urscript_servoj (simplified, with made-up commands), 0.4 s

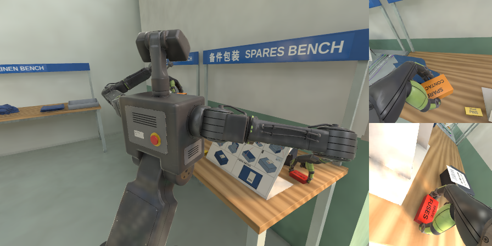R joints 74 70 -97 66 138 -56 -85, 478 -449 21, 3 4 -100, 52 86 5, 71, tips 16 8 125, 24 94 127, 7 92 125, -10 40 61, -21 39 55. L joints 102 75 -71 114 88 -74 61, 469 276 363, 12 -43 -90, -98 -19 -4, 45, tips 15 -13 124, 24 -73 126, 6 -72 125, -10 -43 55, -22 -41 51. Torso joints 454. Base. Camera -444 -460 543, 76 58 -31, 60 -80 -3
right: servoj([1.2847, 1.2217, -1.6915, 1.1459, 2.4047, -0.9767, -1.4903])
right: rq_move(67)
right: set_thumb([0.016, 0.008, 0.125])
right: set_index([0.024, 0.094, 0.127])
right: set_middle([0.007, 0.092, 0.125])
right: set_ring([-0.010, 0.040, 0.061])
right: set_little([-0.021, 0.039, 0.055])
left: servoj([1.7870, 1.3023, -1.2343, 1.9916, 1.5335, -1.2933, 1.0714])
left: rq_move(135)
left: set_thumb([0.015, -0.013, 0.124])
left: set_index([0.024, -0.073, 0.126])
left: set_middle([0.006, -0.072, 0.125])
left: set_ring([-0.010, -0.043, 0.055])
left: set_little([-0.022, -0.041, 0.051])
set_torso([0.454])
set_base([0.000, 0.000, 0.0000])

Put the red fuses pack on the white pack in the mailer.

right: servoj([1.3572, 1.2704, -1.6685, 1.2056, 2.3407, -1.0336, -1.4059])
right: rq_move(107)
right: set_thumb([0.015, 0.022, 0.124])
right: set_index([0.024, 0.092, 0.127])
right: set_middle([0.007, 0.079, 0.124])
right: set_ring([-0.010, 0.041, 0.057])
right: set_little([-0.021, 0.040, 0.052])
left: servoj([1.7878, 1.3031, -1.2335, 1.9922, 1.5345, -1.2943, 1.0714])
left: rq_move(175)
left: set_thumb([0.016, -0.032, 0.122])
left: set_index([0.023, -0.064, 0.124])
left: set_middle([0.006, -0.064, 0.123])
left: set_little([-0.021, -0.041, 0.051])
set_base([0.000, 0.000, -0.0002])
